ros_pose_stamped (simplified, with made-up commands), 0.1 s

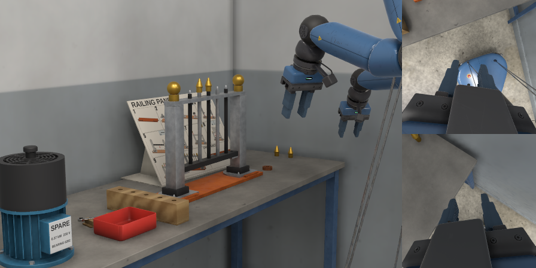R 406 -464 135, 34 -36 -87, -73 -69 0, 44. L 306 118 279, 33 -18 -93, -48 -88 0, 38. Base. Camera -434 1479 483, 60 -78 -17, -79 -61 -1
right_pose: {position: {x: 0.4062, y: -0.4639, z: 0.1351}, orientation: {x: 0.887, y: -0.382, z: 0.238, w: 0.103}}
right_gripper: {position: 0.0441}
left_pose: {position: {x: 0.3057, y: 0.1175, z: 0.2793}, orientation: {x: 0.950, y: -0.244, z: 0.187, w: 0.047}}
left_gripper: {position: 0.0375}
base: {forward: 0.0000, left: 0.0000, turn_left: 0.000}

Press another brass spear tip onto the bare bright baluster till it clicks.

right_pose: {position: {x: 0.3884, y: -0.5010, z: 0.1041}, orientation: {x: 0.860, y: -0.440, z: 0.231, w: 0.118}}
left_pose: {position: {x: 0.3058, y: 0.1176, z: 0.2792}, orientation: {x: 0.950, y: -0.244, z: 0.187, w: 0.047}}
base: {forward: 0.0000, left: -0.0001, turn_left: 0.000}
